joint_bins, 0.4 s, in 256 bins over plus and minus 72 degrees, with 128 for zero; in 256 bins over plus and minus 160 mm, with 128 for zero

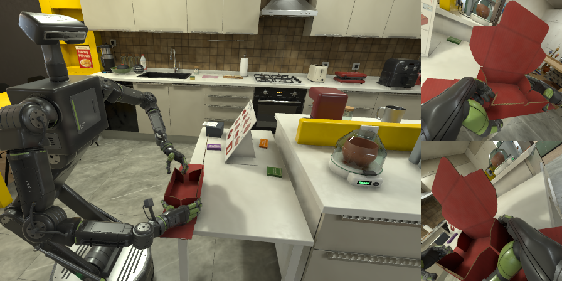R joints 9 22 -14 77 109 -49 -12, 476 -96 779, -9 97 -21, 99 10 3, 96, tips 15 -27 114, 21 122 113, 4 121 117, -12 121 112, -25 116 93. L joints 47 59 -93 110 135 13 -7, 412 93 791, 2 -85 -52, -100 -3 1, 46, tips 14 -17 125, 21 -79 125, 4 -77 126, -13 -78 122, -27 -79 110. Torso joints 394. Base. Camera 630 -802 1394, -5 90 -43, 100 7 2

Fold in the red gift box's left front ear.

128 128 128 128 128 128 128 255 128 128 128 128 128 128 128 128 128 128 128 128 128 128 128 111 142 153 126 113 109 138 131 129 129 128 128 127 128 128 126 128 128 126 128 128 126 128 128 128 128 128
